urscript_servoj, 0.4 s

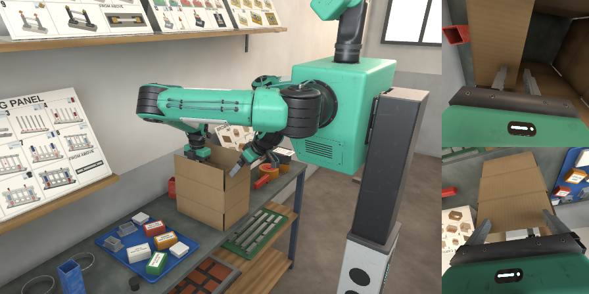R joints 80 0 -112 125 41 -100 128, 374 63 1066, 57 1 -82, -3 100 0, 109. L joints 90 25 -118 96 87 -62 -18, 569 107 999, 0 0 -100, -100 -2 0, 35. Torso joints 835. Base. Camera -259 976 1619, 58 -72 -39, -78 -63 1
servoj([1.4007, 0.0052, -1.9515, 2.1861, 0.7239, -1.7499, 2.2319]) # right
rq_move(2) # right
servoj([1.5716, 0.4415, -2.0682, 1.6675, 1.5099, -1.0796, -0.3103]) # left
rq_move(174) # left
set_torso([0.835])
set_base([0.000, 0.000, 0.0000])

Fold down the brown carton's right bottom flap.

servoj([1.3910, 0.0681, -1.9758, 2.0609, 0.6722, -1.6079, 2.1180]) # right
servoj([1.5689, 0.4399, -2.0697, 1.6631, 1.5121, -1.0812, -0.3137]) # left
set_base([0.000, 0.000, 0.0003])
